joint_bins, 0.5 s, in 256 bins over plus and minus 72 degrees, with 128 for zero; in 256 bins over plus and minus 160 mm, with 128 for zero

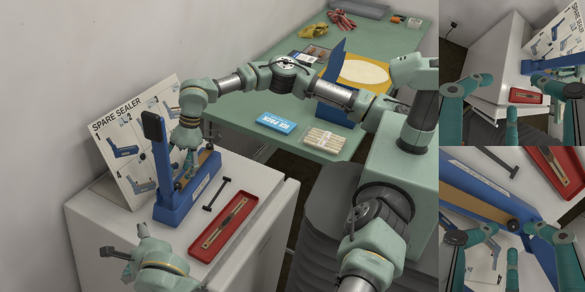R joints 100 5 -103 63 -94 86 115, 592 49 144, 2 23 -97, -8 97 23, 44, tips 0 -31 147, 26 14 146, -26 16 146. L joints 33 91 -28 106 -76 61 -51, 472 409 222, 54 -55 -64, 49 -41 77, 63, tips 0 40 146, 34 -20 147, -34 -20 147. Torso joints 369. Base. Camera 103 903 968, 32 -74 -59, -90 -44 6

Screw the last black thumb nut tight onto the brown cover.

130 158 135 163 122 109 117 79 128 129 128 128 128 128 128 128 128 128 128 128 127 129 128 127 114 128 128 128 128 128 128 128 128 128 128 128 128 128
